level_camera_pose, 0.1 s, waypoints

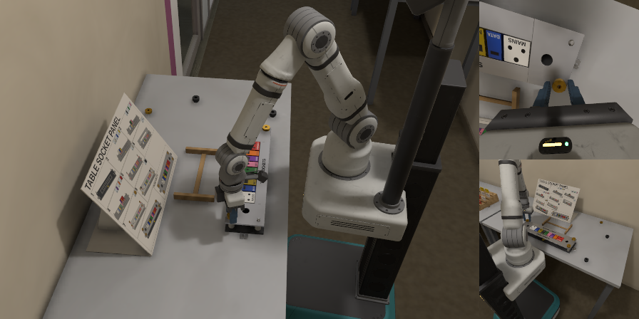R -8 1082 931, 0 100 0, 26 0 -97, 34. Base. Camera 1145, 1 68 73, 100 -1 0
R498770483500600500526500403034 B500500500

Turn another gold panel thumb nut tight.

R498770483500600500515500401034
